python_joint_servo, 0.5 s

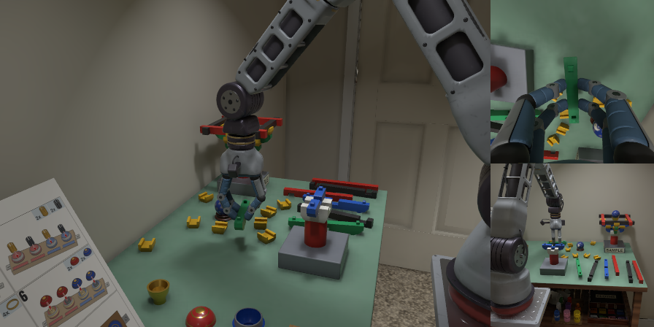R joints 10 27 112 0 41 -20, 801 -86 877, 0 0 -100, 98 18 0, 12, tips 18 -14 146, 18 14 147, -18 15 146, -18 -13 146. Torso joints 345. Base. Camera 494 672 1263, 35 -88 -32, -93 -36 -2
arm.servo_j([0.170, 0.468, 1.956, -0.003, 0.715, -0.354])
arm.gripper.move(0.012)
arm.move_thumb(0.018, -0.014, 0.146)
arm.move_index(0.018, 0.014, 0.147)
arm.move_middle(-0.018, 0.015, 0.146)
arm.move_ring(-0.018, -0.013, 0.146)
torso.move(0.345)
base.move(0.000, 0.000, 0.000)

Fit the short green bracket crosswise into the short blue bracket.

arm.servo_j([0.192, 0.320, 2.024, 0.000, 0.802, -0.776])
arm.gripper.move(0.000)
arm.move_thumb(0.018, 0.001, 0.139)
arm.move_index(0.018, -0.010, 0.135)
arm.move_middle(-0.018, -0.006, 0.136)
arm.move_ring(-0.018, 0.010, 0.135)
